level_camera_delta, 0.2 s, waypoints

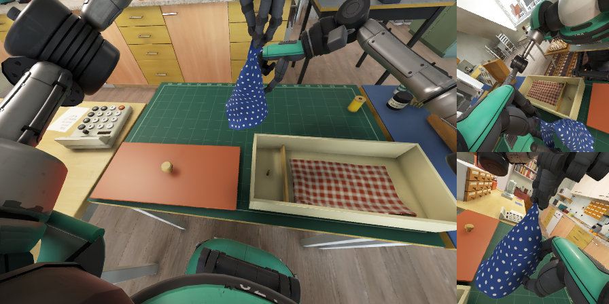R 66 264 396, -39 92 -8, -85 -33 42, 27, tips 15 25 125, 24 68 125, 6 67 126, -10 40 66, -22 39 60. L 51 130 350, 6 100 -7, -68 10 73, 0, tips 12 -41 124, 21 -46 124, 6 -47 126, -11 -43 56, -22 -42 51. Base. Camera 421, -6 83 56, 100 7 0

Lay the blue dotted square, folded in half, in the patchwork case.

R500500500500500500491t500504500i500495500m500494500r500500500l500500500 L500500501t506474488i498511495m499513492r500500500l501500500 B500500500
